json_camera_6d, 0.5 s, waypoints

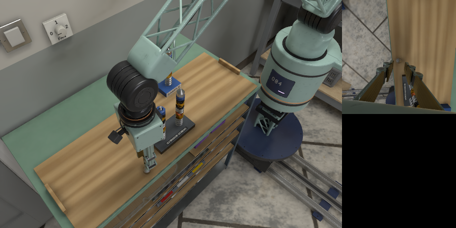R -82 140 838, 0 59 80, -53 -68 51, 42. Camera 858, 0 -60 -80
{"arm": {"position": [-0.082, 0.140, 0.838], "rotation": [-0.849, 0.426, -0.312, -0.528, -0.682, 0.506], "gripper": 0.042}}

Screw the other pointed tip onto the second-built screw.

{"arm": {"position": [-0.084, 0.182, 0.890], "rotation": [-0.721, 0.552, -0.419, -0.693, -0.578, 0.431], "gripper": 0.042}}
